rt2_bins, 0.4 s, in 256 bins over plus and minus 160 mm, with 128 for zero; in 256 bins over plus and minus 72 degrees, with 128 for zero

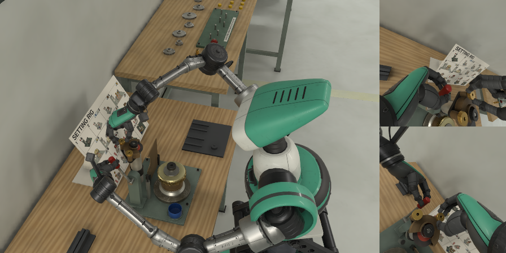R 583 -116 310, -1 0 -100, 99 14 -1, 18, tips 14 31 124, 24 64 125, 5 63 125, -9 41 58, -21 40 53. L 611 -48 262, -40 -87 -29, -83 21 51, 16, tips 15 -31 124, 23 -62 125, 6 -62 125, -10 -43 56, -22 -42 51. Base. Camera 337 922 1321, 0 -74 -67, -100 -1 1

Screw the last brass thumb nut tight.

0 128 128 128 128 127 44 247 128 128 128 128 128 128 128 128 128 127 129 127 128 129 127 128 128 128 128 128 128 251 128 128 128 128 128 128 128 128 128 128 128 128 128 128 128 128 128 128
